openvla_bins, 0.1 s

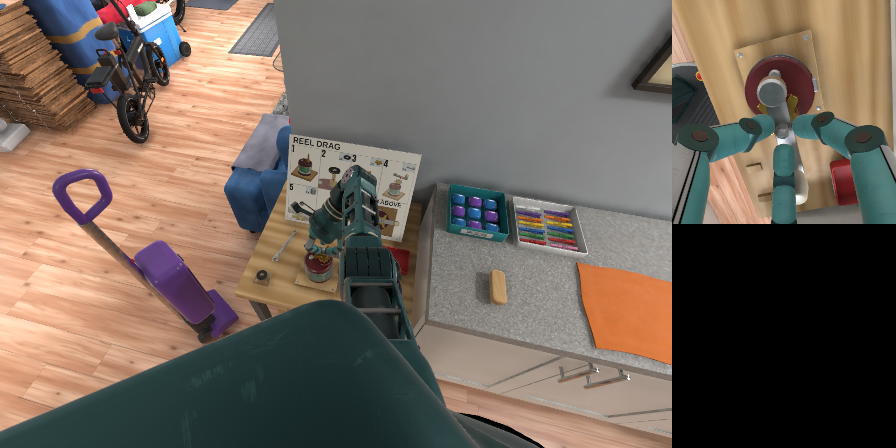R -34 63 860, -11 55 83, 84 -40 37, 19, tips 0 -18 152, 15 9 152, -15 9 152. Base. Head 66 54. Camera 897, 0 -59 -81

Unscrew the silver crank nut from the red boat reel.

128 128 128 119 153 163 33 128 128 128 128 128 128 128 128 128 128 128 128 128 128
